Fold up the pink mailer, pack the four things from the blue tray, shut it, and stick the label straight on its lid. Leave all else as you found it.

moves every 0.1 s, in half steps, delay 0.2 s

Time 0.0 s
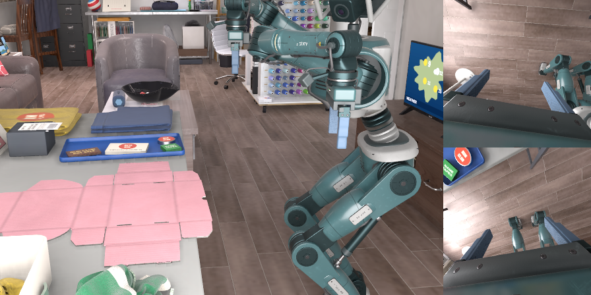C519 R507568655500600499504501600110e536526723 L565587522500600500504500600110e527539586

hold
L481492493491502492500
L451482484474504477500
L436476482466506471500
L439476482468508473500
L442476480470508473500
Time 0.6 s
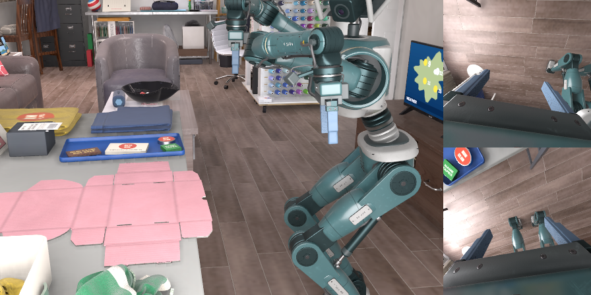C519 R507568655500600499505501600110e536526723 L556584520514598484508515599110e522547596

L439474479468508470500
L432470480464512465500
L426466480461514462500
L423464480460516461500
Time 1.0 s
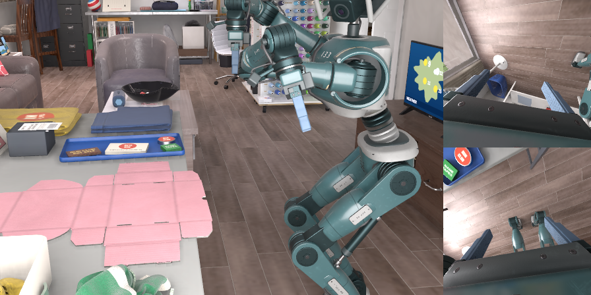C519 R507568655500600499504501600110e536526723 L542578515534585459521536591110e519560606

L425464481460516461500
L426466483463518461500
L426466483463520461500
L422462484459522456500
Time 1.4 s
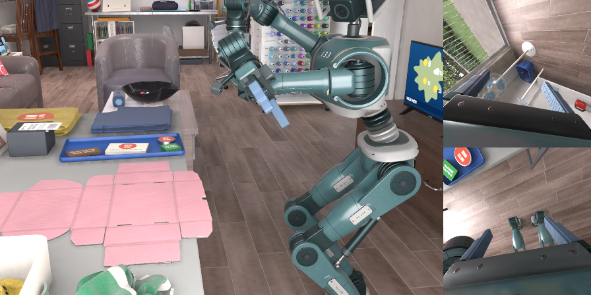C519 R507568655500600499504501600110e536526723 L525570511548555432545551573110e520575611

L411456488456524451500
L406454490455528446500
L400454493452534441500
L398456497454536439500
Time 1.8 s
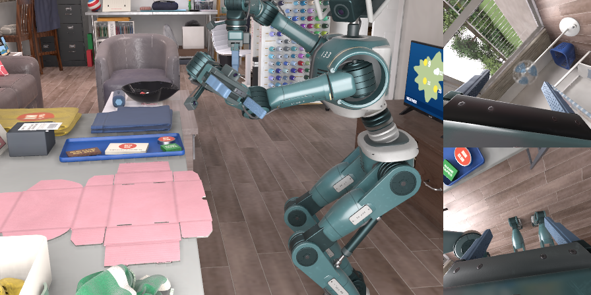C519 R507568655500600499504501600110e536526723 L506560509546511412575548545110e522589609

L399458501455538438500
L399460507457540434500
L393462512456546429500
L397466519459548427500
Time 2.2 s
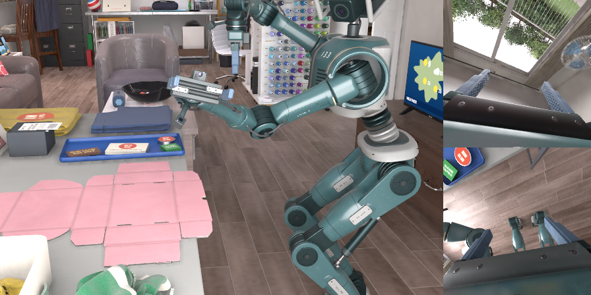C519 R507568655500600499504501600110e536526723 L483551509512464408599513508110e528603604

L404474524463548428500
L413478529466548431500
L427484533470544436500
L436488536475542439500e470448527
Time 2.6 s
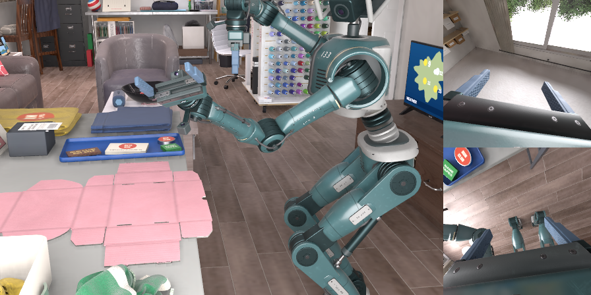C519 R507568655500600499505501600110e536526723 L463546513462448423591464479110e532609602

L438492545468550446500e489478470
L436496554456566451500
L441500572446576457500
L454504584441578461500
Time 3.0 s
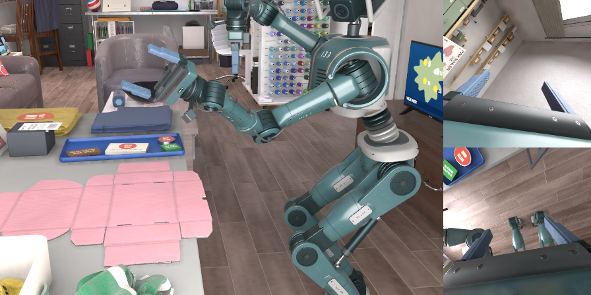C519 R507568655500600499504501600110e536526723 L445544524414463466548419467110e529603596

L473510591437576462500
L489516590437572465500
L503522588437568468500
L513526587437564468500
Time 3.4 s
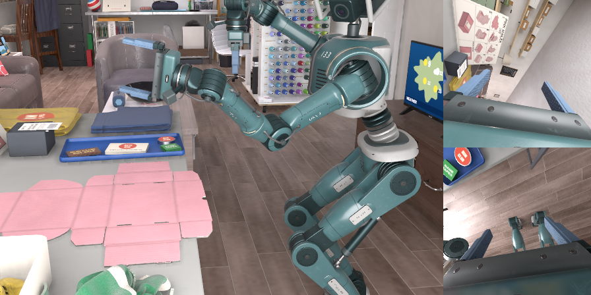C519 R507568655500600499504501600110e536526723 L438547541404486523511401489110e533599576

L523528584438558469500
L531530580441552470500
L538534576441548470500
L544538573441544470500
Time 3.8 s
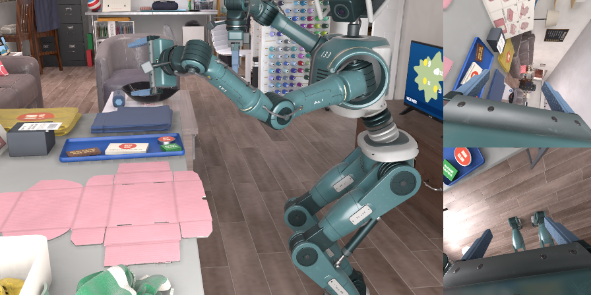C519 R507568655500600499504501600110e536526723 L442555562430535562491409541110e532577565

L546536569445538471500
L543534563449532476500
L542530556453526477500e497496511
L544528552456522478500e505490490
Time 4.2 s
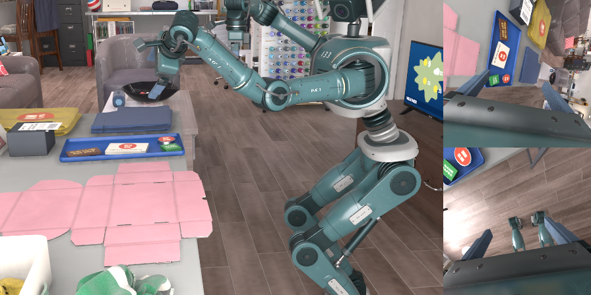C519 R507568655500600499504501600110e536526723 L452563577459573555492437577110e528570569

L545528551459520478500e511480477
Re499498501 L547528552459518478500e516466473
L548528554460516476500e517460480
L547528549463514477500e512454489
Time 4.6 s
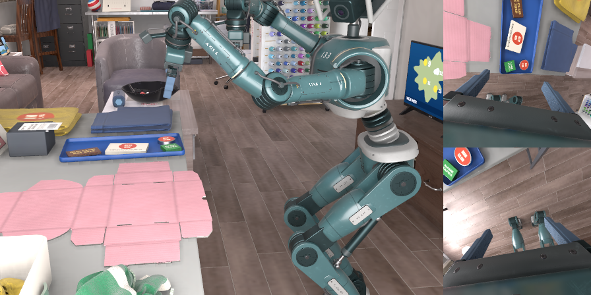C519 R507568655500600499504501600110e535526723 L462569589480593530497468595110e531565565

L546526545466512480500e506452498
L544522544468510483500e504452504
L534518532477506486500e500464508
L515508514e501482504
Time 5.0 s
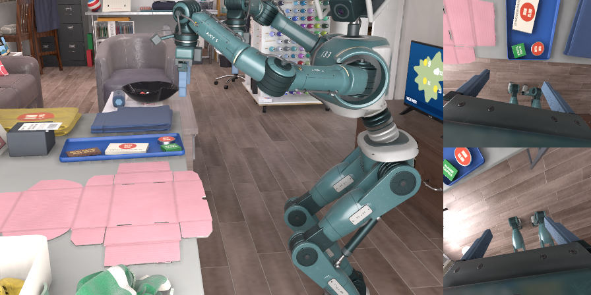C519 R507568655500600499504501600110e535526723 L471575598495600507503493600110e532558564

hold
hold
hold
L499500501500500500500
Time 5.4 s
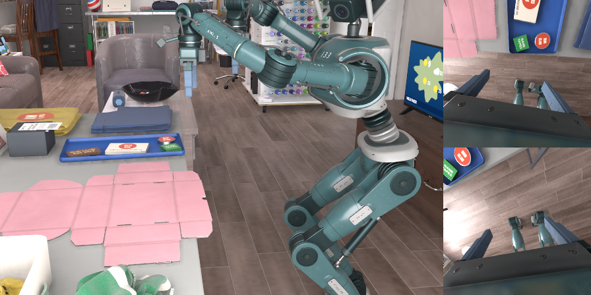C519 R507568655500600499505501600110e535526723 L474576601500600500504500600110e532553565

L500500500
R500490500e500488500 L500490500e499490501
R500474500e500472500 L500474500e500474500
R500462500e500460500 L501462501e500462500
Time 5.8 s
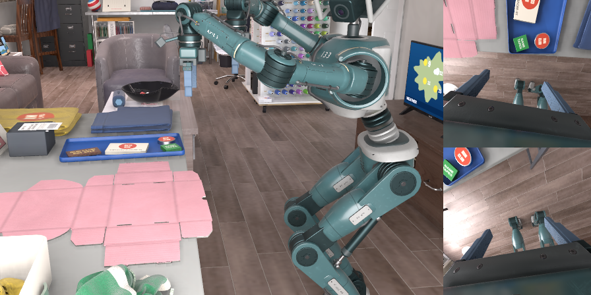C519 R507567655500600499504501600110e536525723 L474575601500600500504500600110e532552565

R500462500e500460500 L500462500e500462500
R500472500e500472500 L500474500e500472500
Re499488501 L500490500
hold
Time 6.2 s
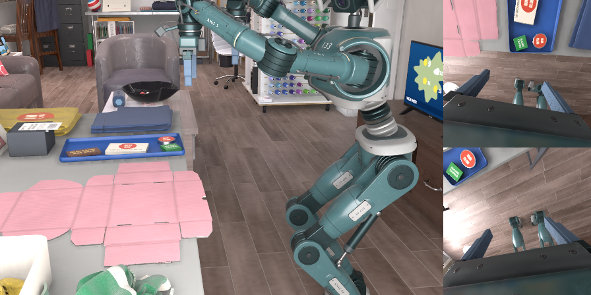C519 R507560655500600499504501600110e536517723 L474568601500600500504500600110e532544565

hold
hold
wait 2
B501502501
B502505502
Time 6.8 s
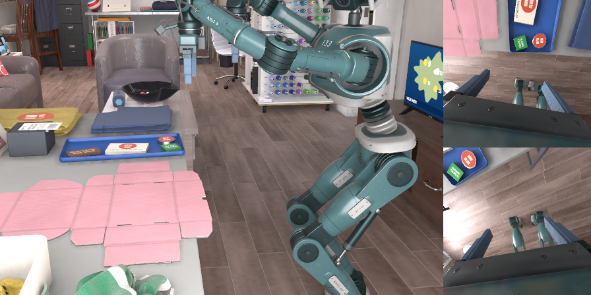C519 R507559655500600499504501600110e535517723 L474568601500600500504500600110e532544565

B503508503
B504510504
B506513506
B507516507
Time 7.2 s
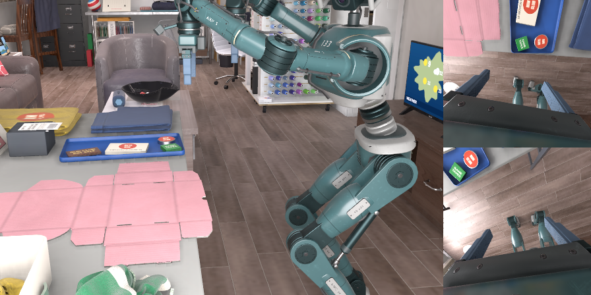C519 R506559652500600499504501600110e534517720 L473568597500600500503500600110e532544561

B508519508
B509522510
B510524511
B511526511
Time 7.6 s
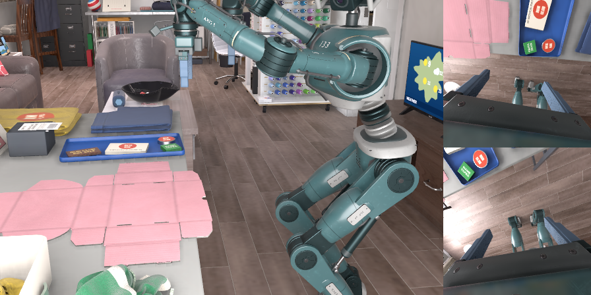C519 R503559642500600499501501600110e528517710 L471567587500600500501500600110e531544551

B512529512
B513531513
B513532514
B514534515
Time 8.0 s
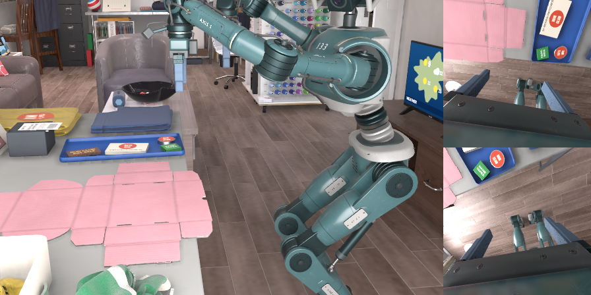C519 R498559626500600499498501600110e521517694 L469567570500600500497500600110e529544535

B514535515
B515536515
B515537516
B516538517
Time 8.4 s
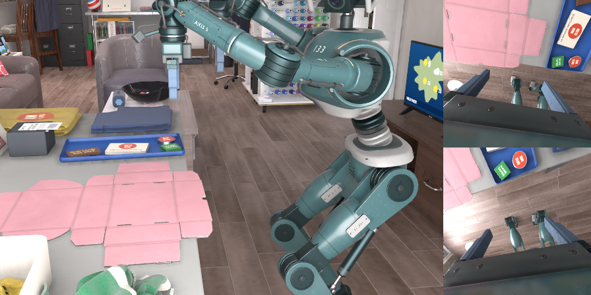C519 R493559606500600499493501600110e513517674 L466568548500600500493500600110e528544516

B516539517
B516539517
B516539517
B516539516
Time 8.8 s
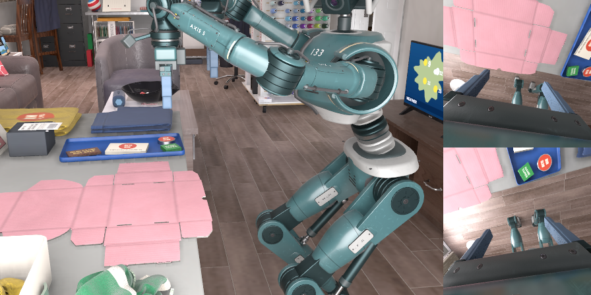C519 R489559583500600499488501599110e505517652 L465568524500600500488500599110e529544495

B516538516
B515537516
B515537516
B515536515
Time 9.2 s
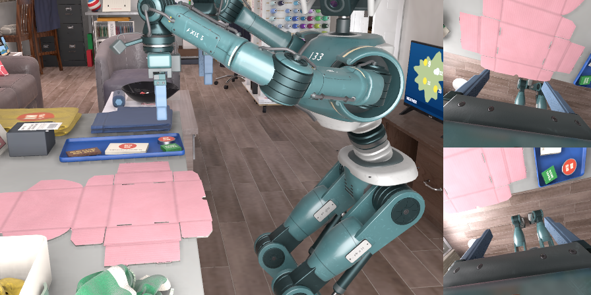C519 R485559559500600499483501599110e498517630 L465568500500600500483500598110e530544474

B514534515
B513532514
B512530513
B512529512
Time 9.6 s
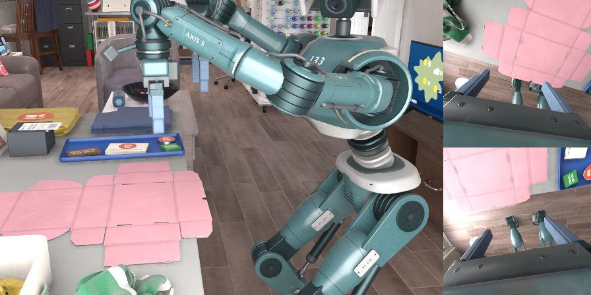C519 R483559538500600499478501598110e493517609 L466568477500600500478500598110e532544456

B511527512
B510524511
B509522509
B508519508
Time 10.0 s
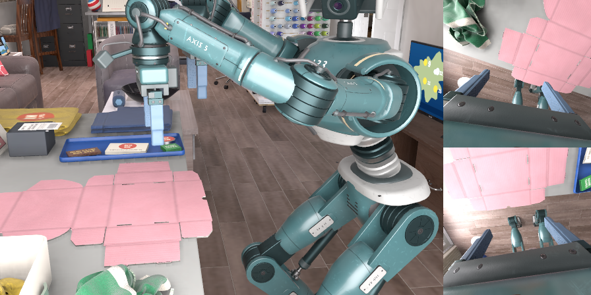C519 R483560521500600499475501597110e489517593 L467568459500600500474500597110e534544441

B507517507
B506514506
B505511505
B504508504
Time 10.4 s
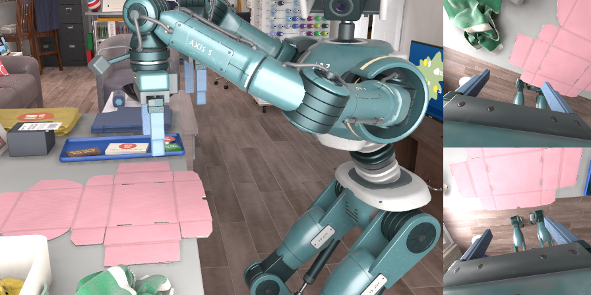C519 R482559510500600499472501596110e487517583 L469568448500600500472500596110e535544432

B502505502
hold
hold
hold
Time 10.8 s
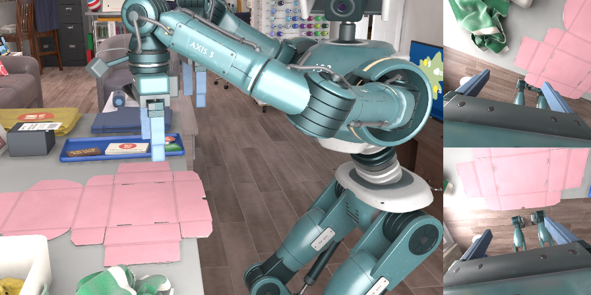C519 R482559505500600499471501596110e487517580 L469568443500600500471500596110e536544429

hold
hold
R487512512500502500460 L491510505500502500460e501496501
R467526526497502500460 L481524512503502500460e498494504
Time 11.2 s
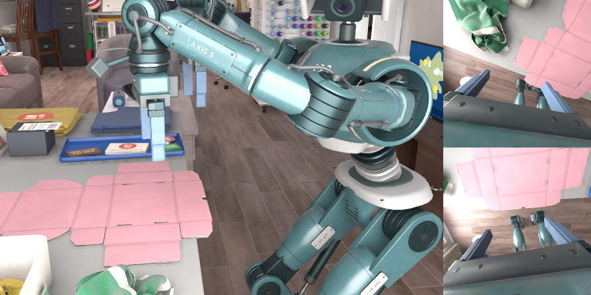C519 R482559506500600499471501596110e487517580 L469568444500600500471500596110e536544429

R444542542496504498460 L468540521504504502460e490498509
R426556555496506498460 L460552527504506502460e479504516
R418562562496504498460 L454558530506506500460e473518521
R417562563496504498460 L452560530506506500462e467522526
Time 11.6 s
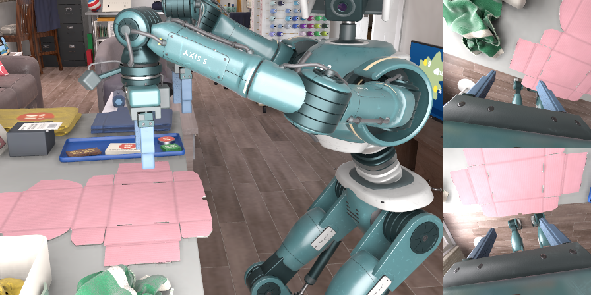C519 R471568514500600497475503597082e482522590 L463576448499600503474497597078e533544431

R415564564494506500467 L452562530507506502500
R415564564494506500500 L454560530505506503500
R417564563496506498500 L454562530504508502500
R417564563496506498500 L454562530506508500500
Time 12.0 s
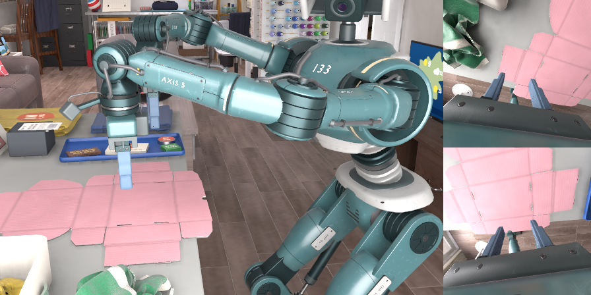C519 R452583529501600493478507597046e477532603 L452589455499600507479493597042e526549437

R417564563494506500500 L453562528507506502500
R416566562494506500500 L452562524505504503500
R419572548497506500500 L454562514
R426574531499504501500e492534485 L457562506501502501500
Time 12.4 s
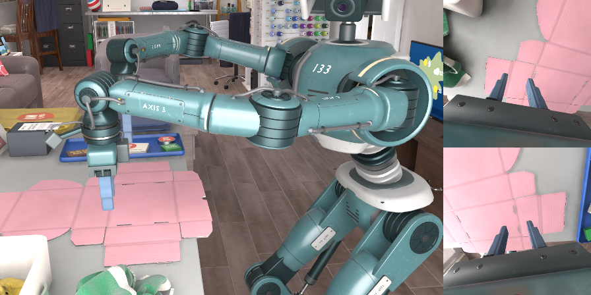C519 R434597543502599489483511598040e475543611 L442603461498599512484488598040e518556448

R447562512e492528475 L467550500
R467544500 L479532497
R485522498 L490514498
hold
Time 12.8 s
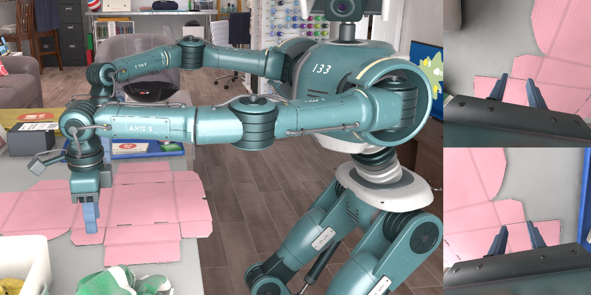C519 R422610548502599488485512598040e474548608 L435613461498599512485487598040e512559458

L499500499
hold
L500500500
hold
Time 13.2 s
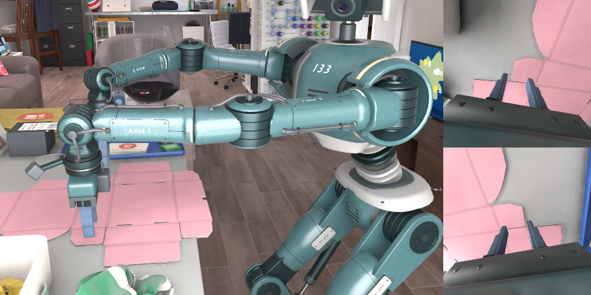C519 R421612548502599488485512598040e473550606 L434615461498599512485488598040e510560462

hold
R501500499
R503500497 L501500499 B500499500
R506500495 L504500496 B501496501
R507500493 L507500493 B503494502
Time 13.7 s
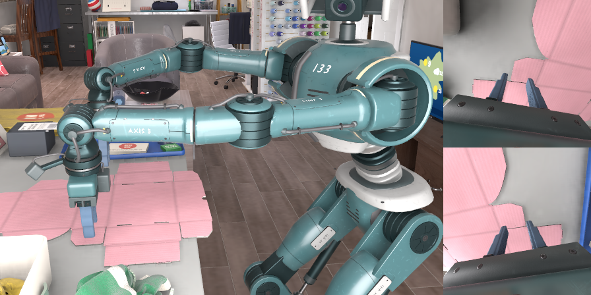C519 R421612547502599488485512598040e473550606 L434615461498599512485488598040e511560462

R509502492 L509500489500502500500 B504492502
R513502488499502499500 L512500487 B505490502
R518500487 L514498485 B505488503
R518500487500502500500 L514498485 B505487503
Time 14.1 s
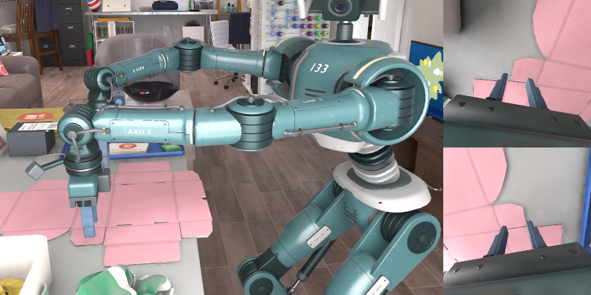C519 R421612547502599488484512598040e470550609 L435615461498599512485488598040e511560458

R519500486 L515500487500502500500 B506487503
R519500486 L516500485 B506487504
R519500486 L515502484 B506487504
R519500486500502500500 L514500485 B505488503
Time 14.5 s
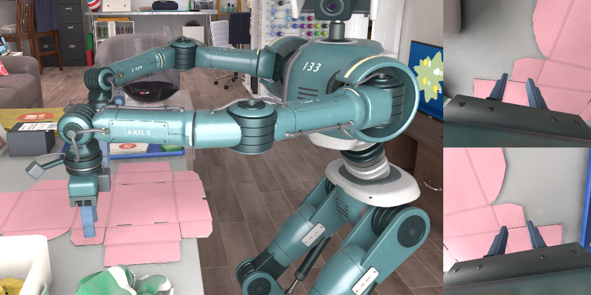C519 R421612547502599488485512598040e466549613 L435614461498599512485488598040e511561456

R516500488 L511500488500502500500 B505489502
R513500491 L511500488 B504491502
R509500492 L509500492 B503493502
R507500493 L507500493 B502495502
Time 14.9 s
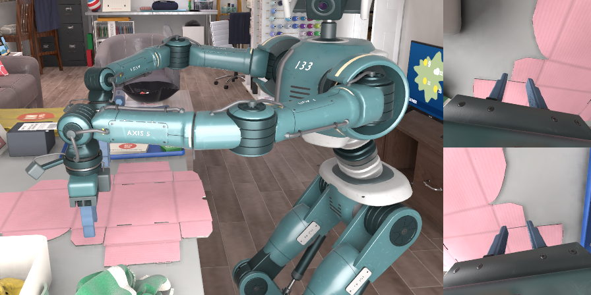C519 R421612547502599488485512598040e462549616 L435615461498599512485488598040e511562456

hold
hold
hold
R498524504 L500524500
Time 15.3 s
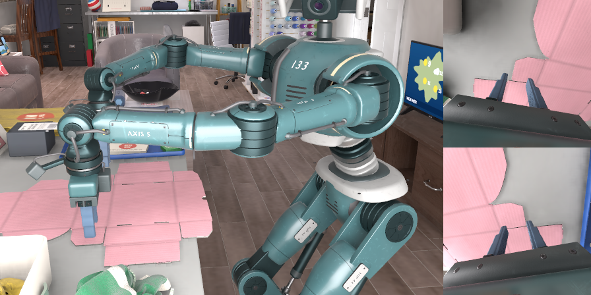C519 R421612547502599488484512598040e461549616 L435615461498599512484488598040e511562456

R497548508 L501546501
R498552507 L500548500
R500538503 L500536500
R500520500 L500522500
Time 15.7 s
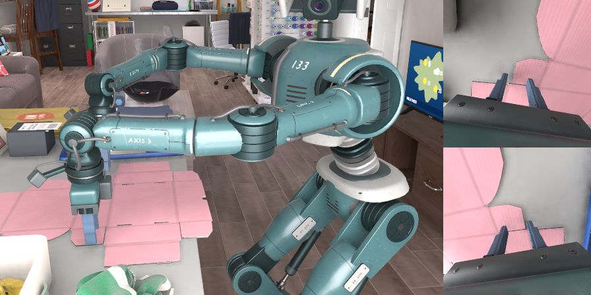C519 R421617548502599488484512598040e460551616 L435620461498599512484488598040e512564456

R499514499
hold
hold
R502512490 L499518511503502497500
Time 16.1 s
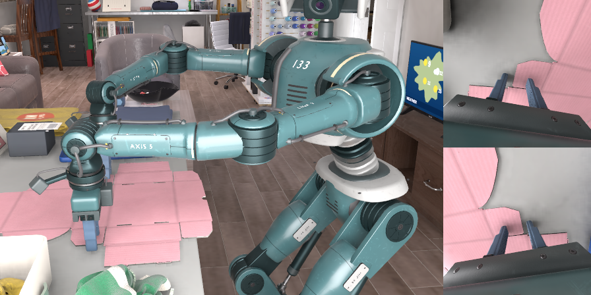C519 R421621548501599488484512598040e460553616 L435622461497599511484489598040e511565456

R504512480499502499500 L500512521
R506510476 L500510527
R506508473 L497508527
R505506479 L499506520
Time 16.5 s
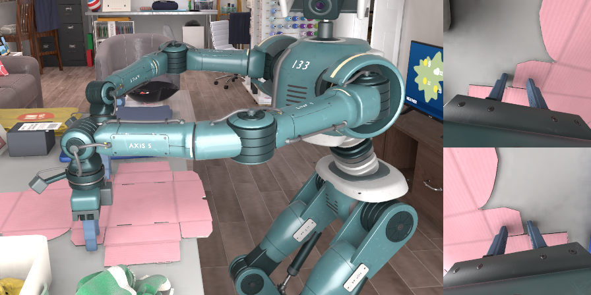C519 R421621547501600490486510599041e460553614 L435622462498599510485490598041e511566456

R504502486 L499502514
R502500490 L498500510
R502496490 L498496510
R502490490 L498490510
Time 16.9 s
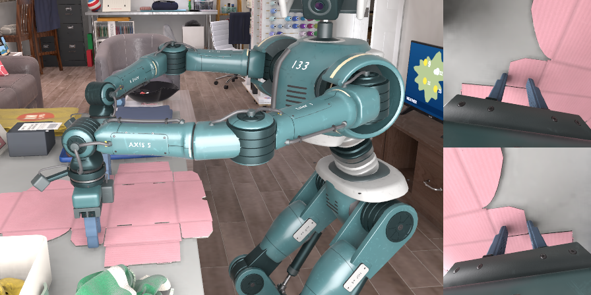C519 R421621545501600490486510598041e460553613 L435622464498599510485490598041e511566456

R503482489 L499482511
R504470486 L498472515
R504462480 L496464520
R506458471 L494458532
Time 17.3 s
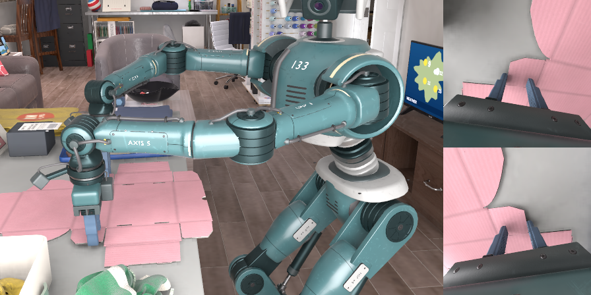C519 R421619545502599490486510598041e460552614 L435620464499599511485489598041e511565456

R508460466494498500500 L494460535504502502500
R503488497487498498500 L498490504514502504500
R497524532479500495500 L505524466521502503500
R494544532478500496500 L505544466521500503500
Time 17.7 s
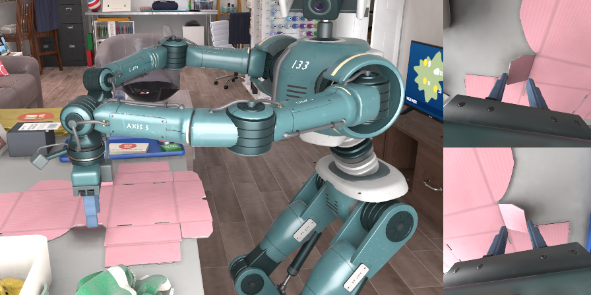C519 R422610542501599488485512598041e460549613 L435610468498599512485488598040e511562456

R500542508483500499500 L500542492517500504500e506520495
R504520483 L498522515
R505492469 L497494530
R507466459 L495466539
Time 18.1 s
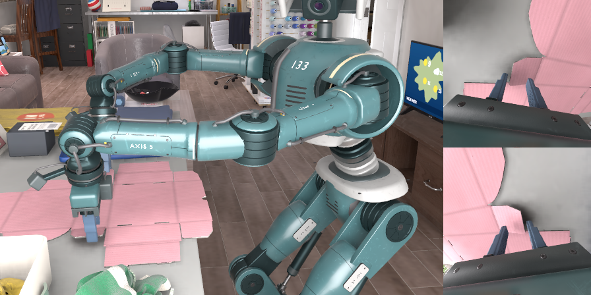C519 R421618546504597475486525596040e461555621 L435619463496597525486475596040e512566455

R510452445e498474459 L493452555
R512460436e500476452 L491458565
R509472435497500500500 L491472565503500500500
R509492435493500498500 L491492565507500499500
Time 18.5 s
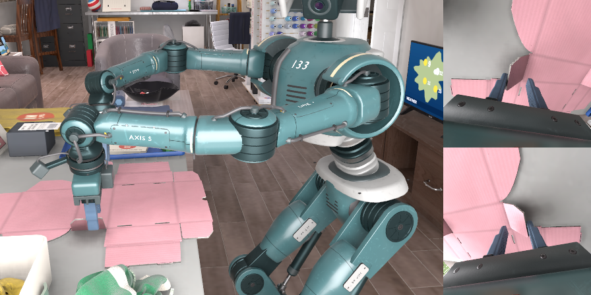C519 R423611537503597475485525596040e460551613 L434612472496597525486475596040e511562456

R509510438487500498500 L489510560513500502500
R509526450478500496500 L491526550521500503500
R506536462472500496500 L494536538527500503500
R503538476482500498500 L496538525518500502500
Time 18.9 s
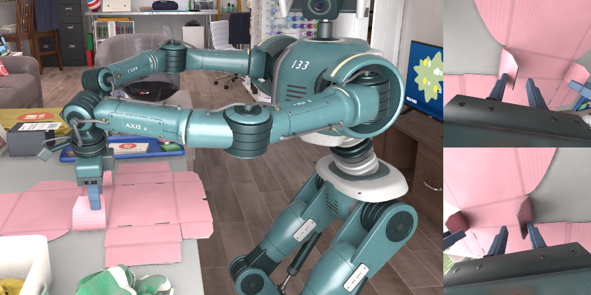C519 R425609525505595471486530594040e460552605 L432610485495595530486470594040e509564459

R501532486 L496534514
R502518493 L498520507
R500504500 L500504503
R498480513508500500500 L502480490492500500500
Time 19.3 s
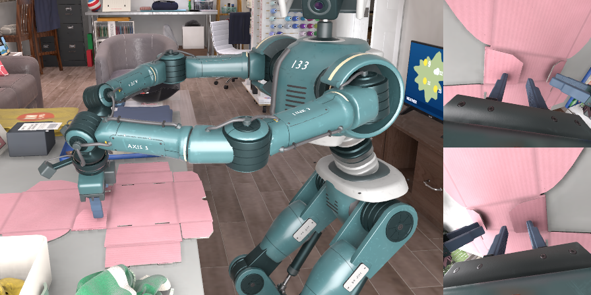C519 R425617519506591459486542590040e460559606 L431618491494591541486458590040e509570460

R496454528518500502500 L504454472482500498500e496458493
R493440546525500504500 L508440452475500496500
R493446555530500503500 L510444445472500496500
R496458549524500503500 L513458451478500496500
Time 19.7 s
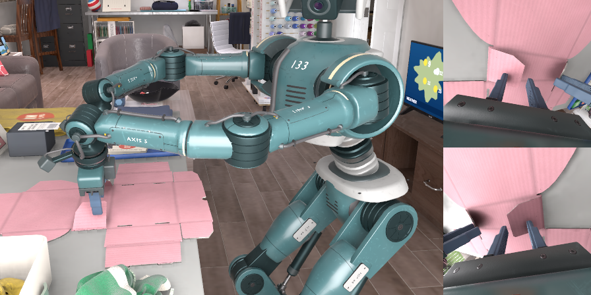C519 R425610523505594467486533593040e460552606 L432611487495594532486467593040e509563459

R507466544517500504500 L519468459485500498500
R529476554513500502500e505464544 L544474459487500498500
R554482564511500501500e507464566 L573480456487500498500
R581494564508500500500e511478581 L597494462
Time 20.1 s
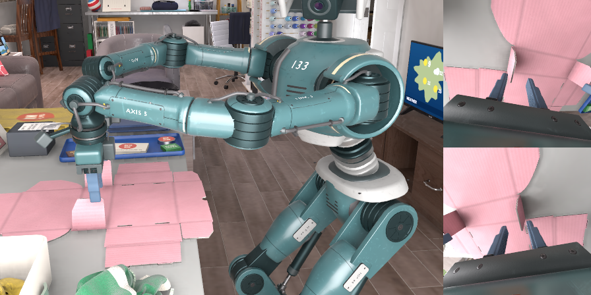C519 R426601534502598483485518597040e461544611 L436602476497598518485482597040e513558454

R599508560e513490584 L609508472497500500500
R604520554e515496577 L613520480499500499500
R605528549501500499500 L614530487499500499500
R603540537 L606542496
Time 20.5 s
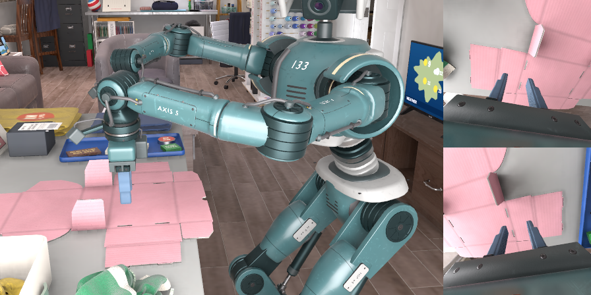C519 R444601548501599487485513598040e464540629 L458602469497599512485488598040e532560436

R596548527 L597550504e581512465
R574542517 L575542506
R550530511 L551528506
R525516504 L525516504
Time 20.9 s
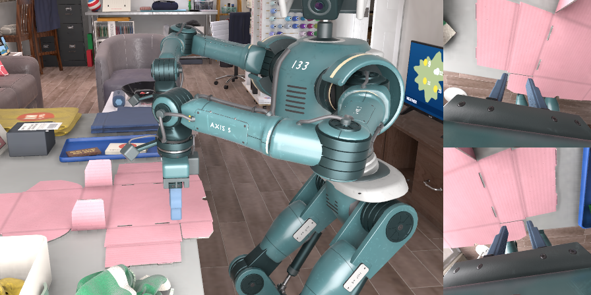C519 R463609554501599488485512598040e466542635 L478610468497599512485488598040e547562429

L507506502
R500500500
hold
R499504499 L500504500
